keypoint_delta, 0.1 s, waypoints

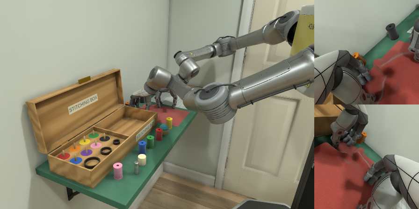R 61 480 1118, 1 100 0, -96 1 28, 55, tips 13 15 134, 25 87 136, 6 87 136, -11 87 131. L -63 480 1027, 0 100 0, 83 0 -56, 28, tips 15 -29 134, 25 -72 135, 6 -73 135, -11 -73 131. Base. Camera 498, 1 39 92, 100 -3 0

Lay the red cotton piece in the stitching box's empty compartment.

R500503500504500497496500501t500500500i500500500r500500500 L500502500503499499495499502t500500500i500500500m500500499r500500500
